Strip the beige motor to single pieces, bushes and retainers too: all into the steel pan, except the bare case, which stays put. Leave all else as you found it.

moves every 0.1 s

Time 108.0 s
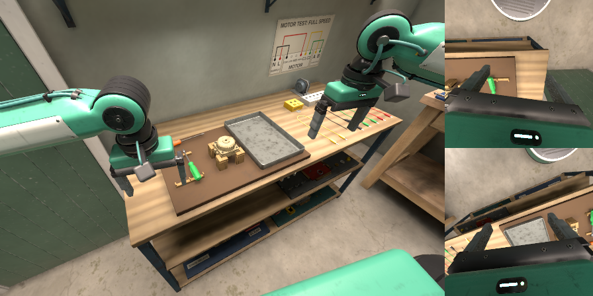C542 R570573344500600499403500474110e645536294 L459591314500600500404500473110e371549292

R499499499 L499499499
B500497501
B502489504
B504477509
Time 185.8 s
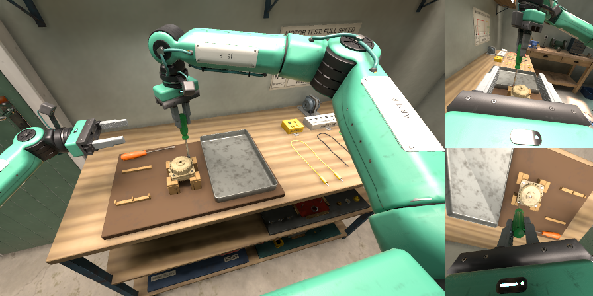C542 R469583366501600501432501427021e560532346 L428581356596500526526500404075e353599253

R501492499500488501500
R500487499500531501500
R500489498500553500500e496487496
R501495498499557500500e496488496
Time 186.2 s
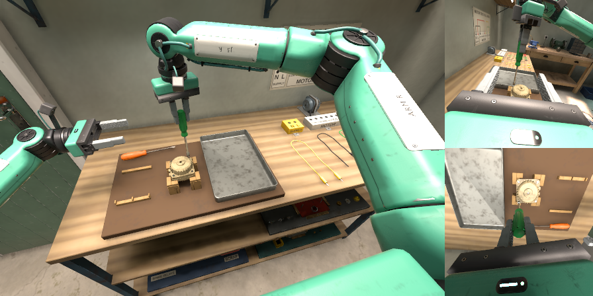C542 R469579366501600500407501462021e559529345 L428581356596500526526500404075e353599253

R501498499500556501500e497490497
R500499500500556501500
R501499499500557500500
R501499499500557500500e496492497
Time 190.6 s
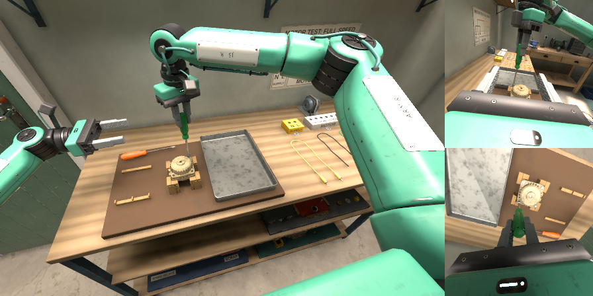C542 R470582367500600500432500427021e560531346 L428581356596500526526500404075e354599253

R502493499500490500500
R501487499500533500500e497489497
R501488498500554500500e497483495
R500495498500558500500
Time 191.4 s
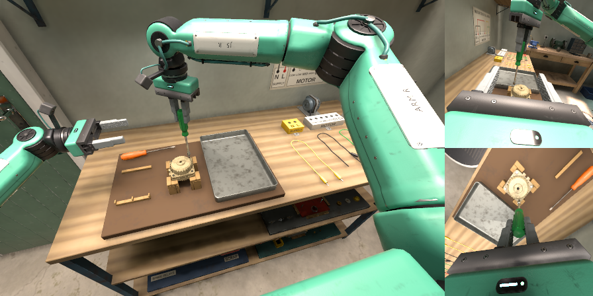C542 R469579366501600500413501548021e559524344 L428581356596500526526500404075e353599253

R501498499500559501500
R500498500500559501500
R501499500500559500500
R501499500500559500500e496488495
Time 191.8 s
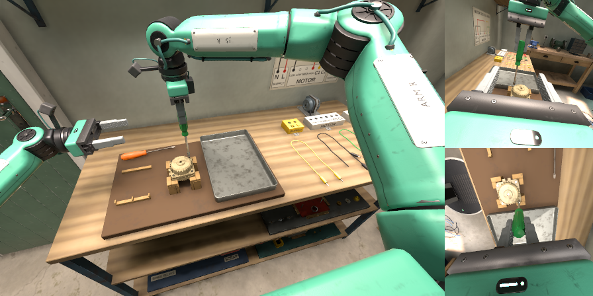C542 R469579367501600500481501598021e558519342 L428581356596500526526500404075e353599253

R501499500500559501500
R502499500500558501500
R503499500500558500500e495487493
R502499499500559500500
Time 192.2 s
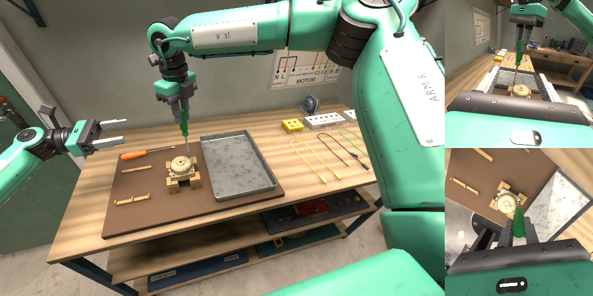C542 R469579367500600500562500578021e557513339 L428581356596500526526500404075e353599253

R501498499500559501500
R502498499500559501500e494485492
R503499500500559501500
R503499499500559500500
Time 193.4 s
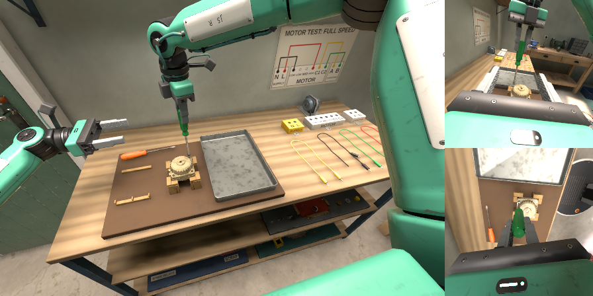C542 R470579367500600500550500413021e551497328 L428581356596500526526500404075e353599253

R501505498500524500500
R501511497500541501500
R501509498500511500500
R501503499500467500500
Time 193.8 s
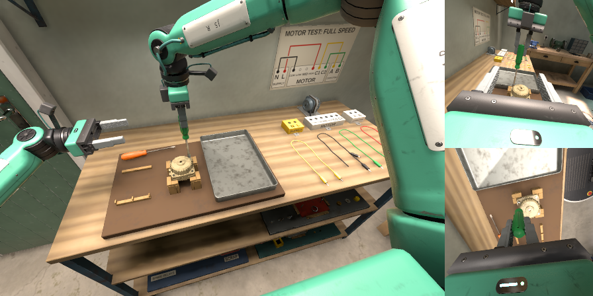C542 R470582366500600501531501405021e549496327 L428581356596499526526500404075e354599253

R502500500500445500500
R501499500500441500500
R501499500500441500500
R500499499500442500500e505518512
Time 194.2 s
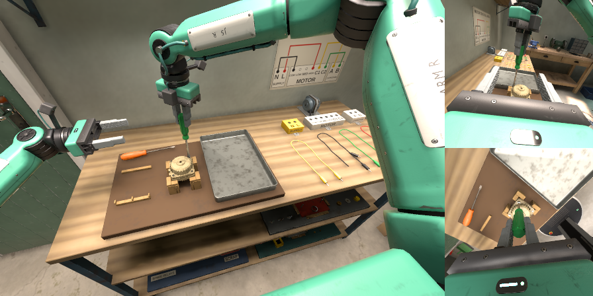C542 R470582367500600500593500462021e554504333 L428581356596500526526500404075e353599253

R500499499500442500500
R500498499500441500500
R500499499500441500500
R500499499500441500500e502517509
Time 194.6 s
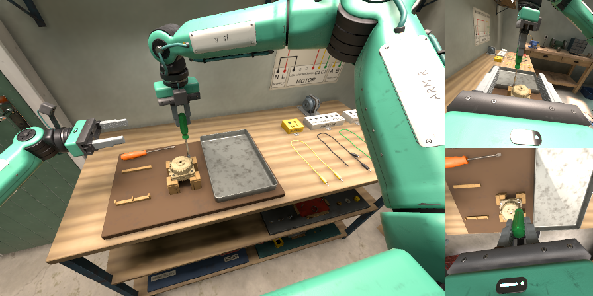C542 R469582367500600500588500547021e556511338 L428581356596500526526500404075e353599253

R501499498500441500500
R501499498500441500500
R501499498500441500500
R501499498500441500500e500514507
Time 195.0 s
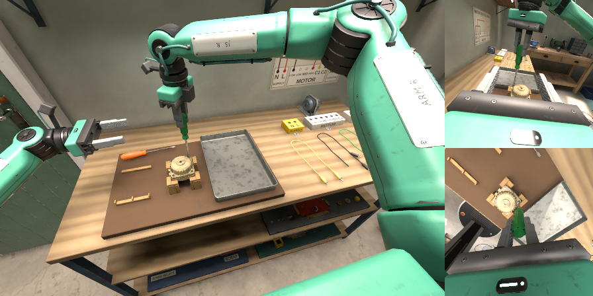C542 R469582367500600500521500598021e558517341 L428581356596500526526500404075e353599253

R501499498500441500500
R501499498500441500500
R501499498500441500500
R501499499499441500500e499512504
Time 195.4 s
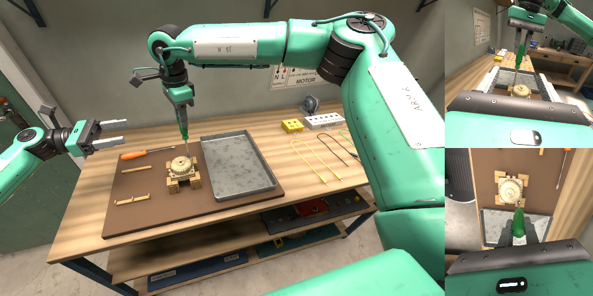C542 R469582366501600500439500579021e559523343 L428581356596500526526500404075e353599253

R502499499500441500500
R502499498500442500500
R502499498500441500500
R502499499500441500500e499511504
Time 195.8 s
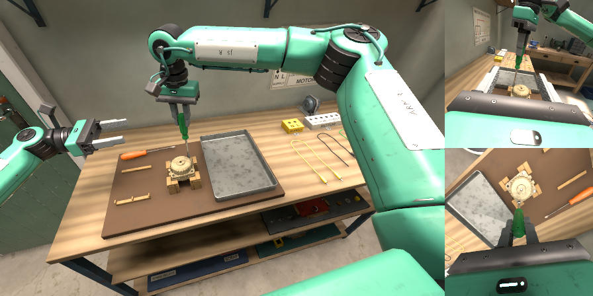C542 R469582366500600500400500504021e560528345 L428581356596500526526500404075e353599253

R502499499500441500500
R502499499500441500500
R502499499500441500500e499511503
R502497500500449500500
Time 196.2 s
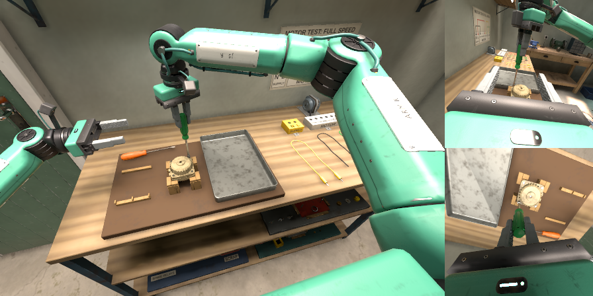C542 R470582366500600500432500427021e560532346 L428581356596500526526500404075e353599253

R501492499500489500500
R501487499500531500500
R501489498500552500500e497486496
R500496498500556500500e497488496
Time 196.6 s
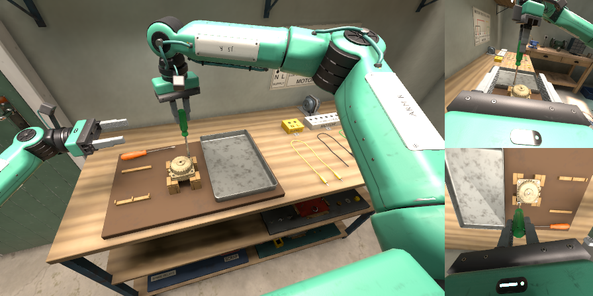C542 R470579366501600500407501462021e560529345 L428581356596500526526500404075e353599253

R500499499500557501500e497490497
R500499500500557501500
R501498499500556501500
R501499499500556500500
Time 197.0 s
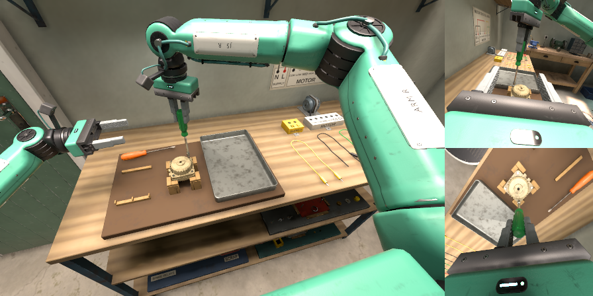C542 R469579366500600500410500543021e559525344 L428581356596500526526500404075e353599253

R501499500499557500500e496490496
R501499500500557501500
R501499500500556501500
R502498499500556501500
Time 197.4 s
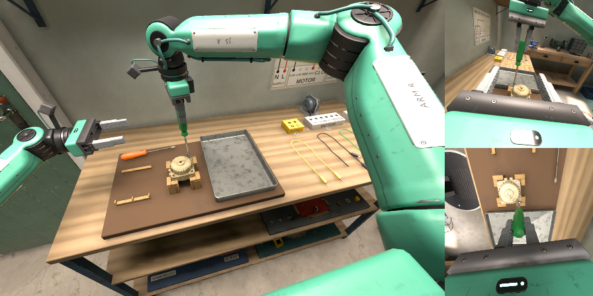C542 R469579366500600499472501596021e559520342 L428581356596500526526500404075e353599253

R502499500500557500500e496488495
R501499500500557500500
R501499500500557501500
R502499499500556501500e496487493
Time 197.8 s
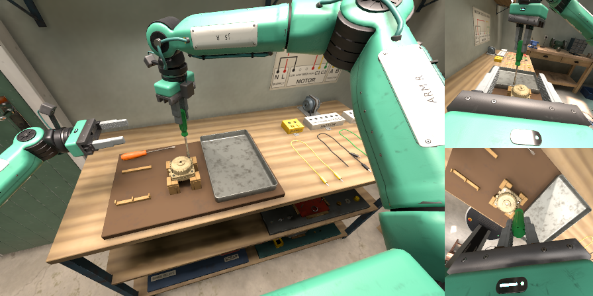C542 R469579367500600500553500585021e558515340 L428581356596500526526500404075e354599253

R502499499500556500500
R502498499500557500500
R502498500500557500500
R502499500500553501500
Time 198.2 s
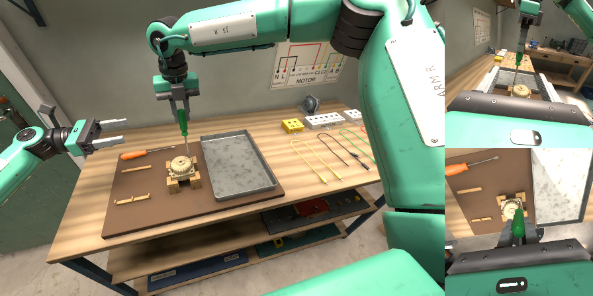C542 R469579367500600500598500518021e556508336 L428581356596500526526500404075e353599253

R502499499500533501500
R502499499500512500500
hold
R501499499500500500500
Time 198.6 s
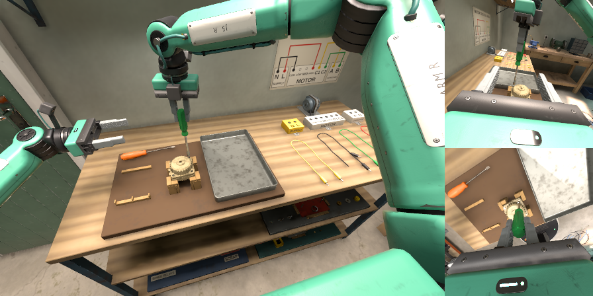C542 R469579367500600500600500498021e556506335 L428581356596500526526500404075e353599253

R501500499500503500500e497498499
R502505499500521500500
R503509499500534501500
R502508499500506501500
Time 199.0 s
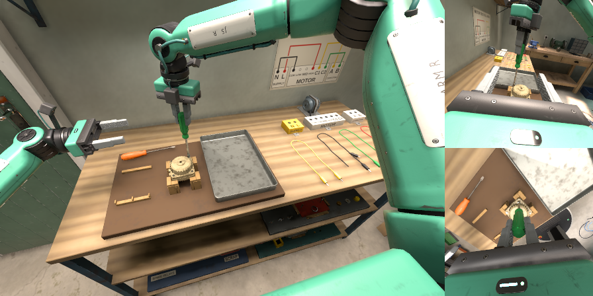C542 R470582367499600500595501470021e555504334 L428581356596499526526500404075e354599253

R501503500500467500500
R500501500500448500500
R501499499500445500500e503516509
R501498498500444500500
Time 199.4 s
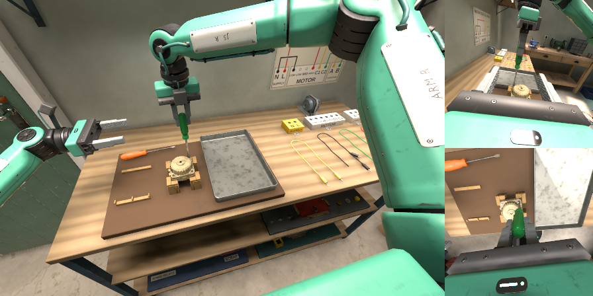C542 R469582367500600500591500542021e556510337 L428581356596500526526500404075e353599253

R500498498501444500500
R500499498500444500500
R501499499500445500500e501516508
R501499499500445500500
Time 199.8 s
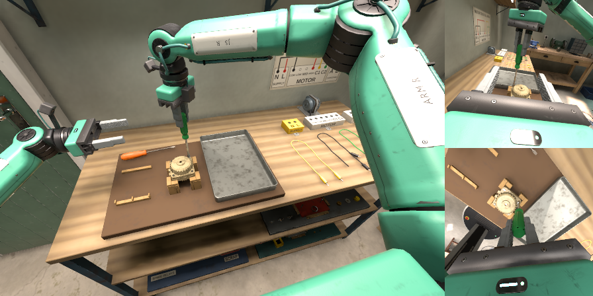C542 R469582367500600500530500595021e558516340 L428581356596500526526500404075e353599253

R501498498500452500500
R501492499500490500500e498500500
R501487499499532500500e496487494
R502489499500553500500e495484493
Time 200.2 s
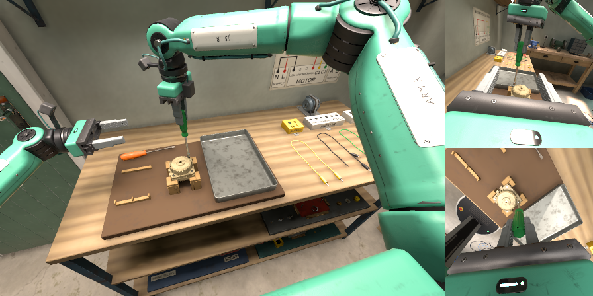C542 R469579367500600499534501594021e558516340 L428581356596500526526500404075e353599253

R502495499500556500500e496487493
R502499500500556501500e496488493
R502499500500557501500
R502499500500557500500
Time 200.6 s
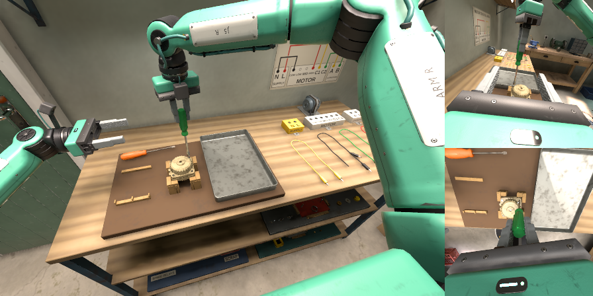C542 R469578367500600500593500538021e557509337 L428581356596500526526500404075e353598253

R502499499500556500500
R502498499500556501500e492484491
R502499499500553501500
R502498499500534500500
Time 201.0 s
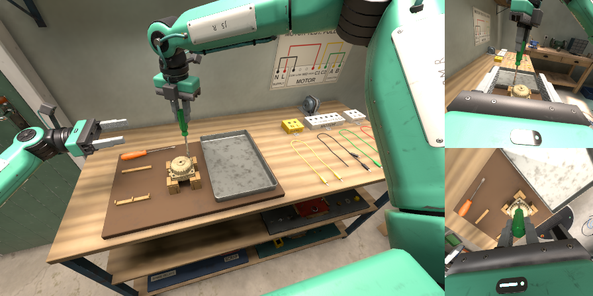C542 R470579367499600500592501462021e555503333 L428581356596500526526500404075e354599253

R502499499
hold
hold
R502505499500525501500
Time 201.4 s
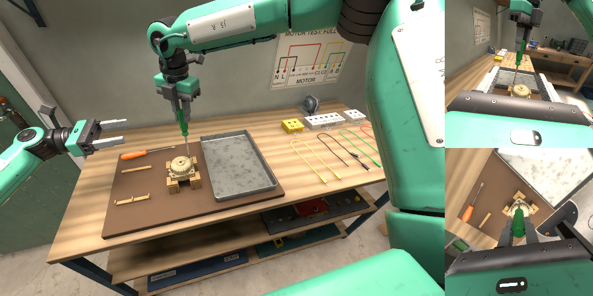C542 R470579367500600500589500455021e554502332 L428581356596500526526500404075e353599253

R502511498500542501500
R501509498500511500500
R500503499500468499500
R501500500500448500500e505518512
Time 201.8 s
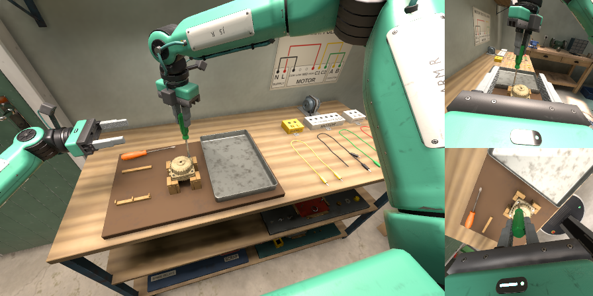C542 R469582367500600500590500457021e553502333 L428581356596500526526500404075e354599253

R501499500500444500500
R501498499500443500500
R500499499500443500500
R500499499500443500500e503517509
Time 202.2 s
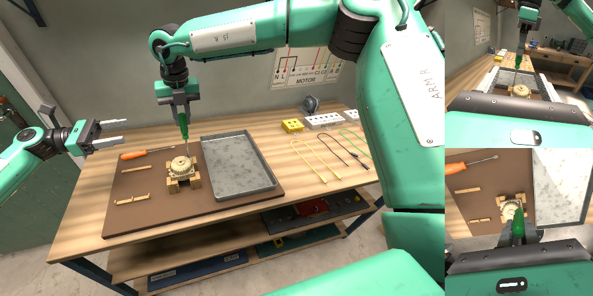C542 R469582367500600500592500539021e556510337 L428581356596500526526500404075e353599253

R500499499500443500500
R501498498500443500500
R501499498500443500500e502515508
R501499498500443500500
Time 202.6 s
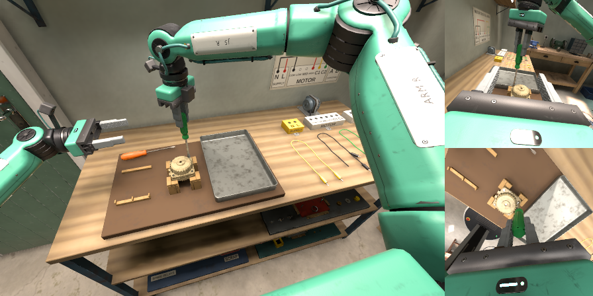C542 R469582367500600500532500595021e558516340 L428581356596500526526500404075e353599253

R501499498500443500500
R501499499500443500500
R501499499500443500500e499513505
R502499498500443500500
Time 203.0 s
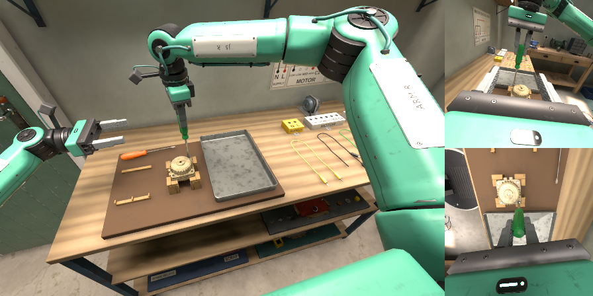C542 R469582366500600500451500587021e558521343 L428581356596500526526500404075e353598253

R502499498500443500500
R502499499500443500500e498512505
R502499499500444500500
R502499499500444500500
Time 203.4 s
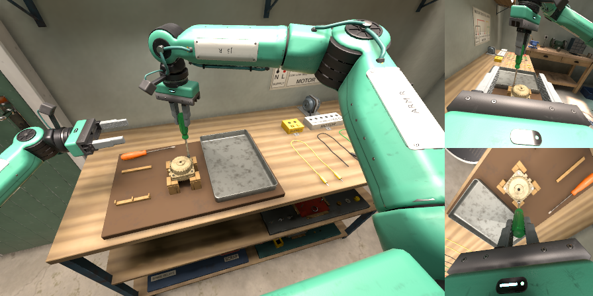C542 R469582366500600500402500522021e559526344 L428581356596500526526500404075e353599253

R502500499501443499500e499510503
R502499499501443499500
R502498499500443500500
R502499500500443500500
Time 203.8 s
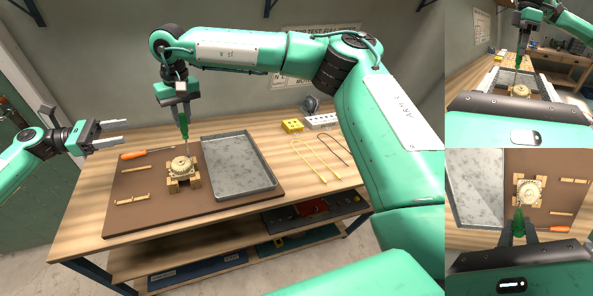C542 R470582366500600500419500441021e560530346 L428581356596500526526500404075e354599253

R502498500501447500500e499507502
R501493499
R501486499500496500500
R501489499500505500500
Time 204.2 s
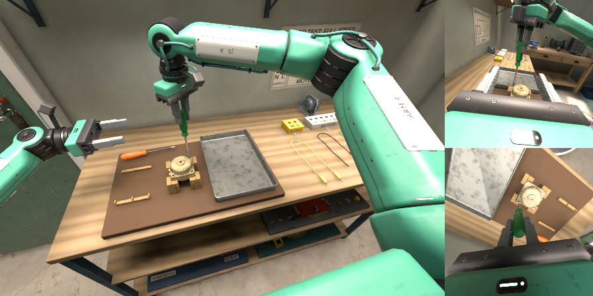C542 R470579367500600500442500418021e560531346 L428581356596500526526500404075e353599253

hold
hold
hold
hold
R501493498500524500500
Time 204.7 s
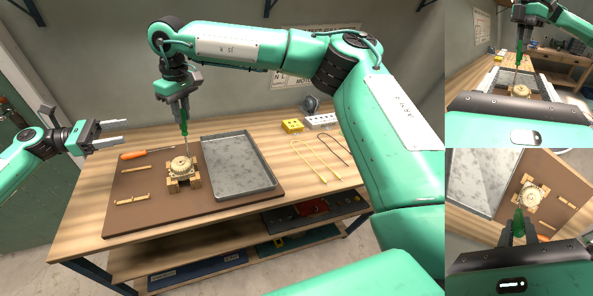C542 R470579367500600500441500419021e560530346 L428581356596500526526500404075e353599253

R501488498500548500500
R501489497500558501500e498484495
R501493496500558501500
R502495494500558500500
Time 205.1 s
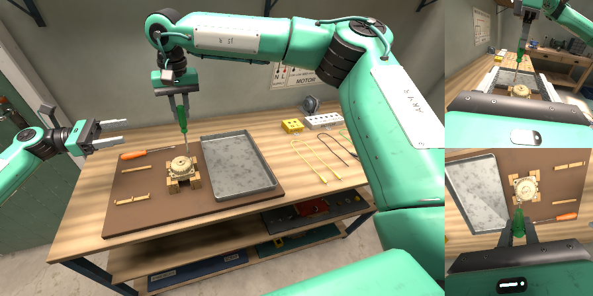C542 R470575366500600500401501483021e559524344 L428581356596500526526500404075e353599253

R503498493499558500500
R504499491499559501500
R504499490500559501500e503487495
R504499488500559500500e502484493
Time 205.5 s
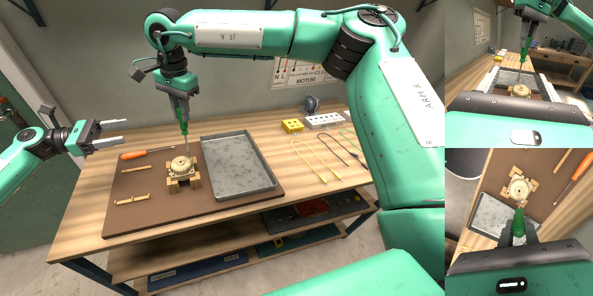C542 R470575362500600500423501564021e561519342 L428581356596500526526500404075e353599253

R505499488500559500500e502484493
R505499488500559500500e503485493
R505498488500559501500e502484492
R505499488500558501500e502484491
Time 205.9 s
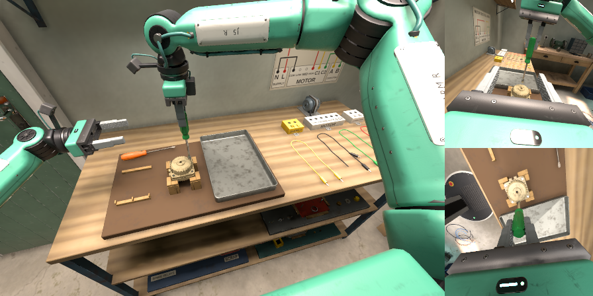C542 R472575358500600500500500600021e562512338 L428581356596500526526500404075e353599253

R505499489500558500500e501483490
R505499490499559500500e500482490
R505499490500559501500e499482489
R505499492500559500500e498481488
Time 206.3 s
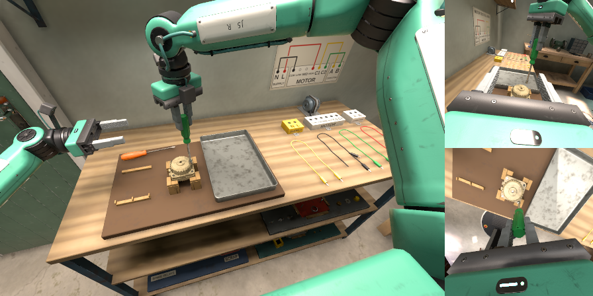C542 R473575353500600500576501565021e563504333 L428581356596500526526500404075e353599253

R504499494500559500500e495481487
R503498496500559500500e493481486
R503499498500558501500e491482485
R502503499500558501500
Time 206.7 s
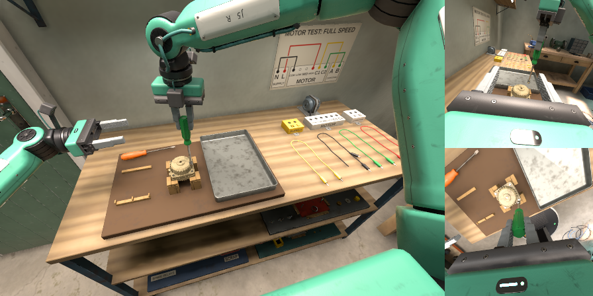C542 R474575352500600500599500484021e561494327 L428581356596500526526500404075e353599253

R502507499500559500500
R502510498500559500500
R502509498500554501500
R502505499500534501500
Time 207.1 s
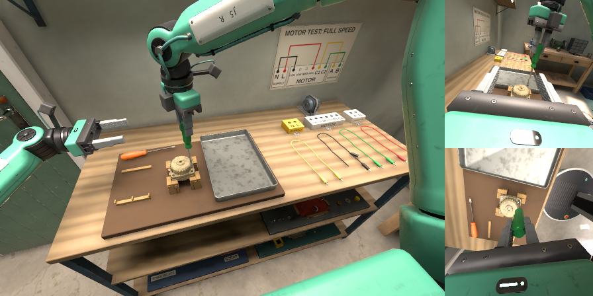C542 R474579351500600501553501415021e555487320 L428581356596499526526500404075e354599253

R502501500500513500500
hold
hold
R501505498500520501500e489495495
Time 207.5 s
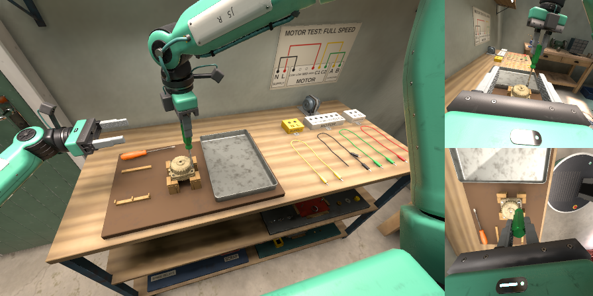C542 R474579352500600501543500410021e554487319 L428581356596500526526500404075e353599253

R500511497500533501500
R500508498500503500500
R500503499500463499500e515524525
R501500500499444500500
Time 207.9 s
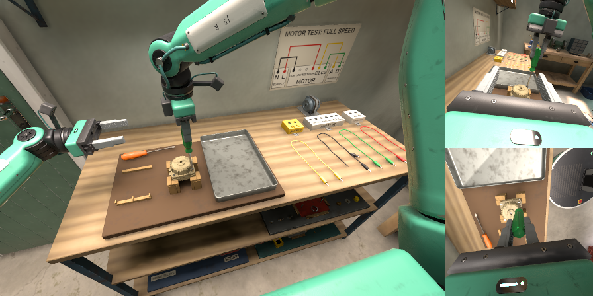C542 R474583351501600501543501410021e554488321 L428581356596499526526500404075e354599254

R502500501499441500500
R501500499499439500500
R500500498500438500500
R500500498500439500500
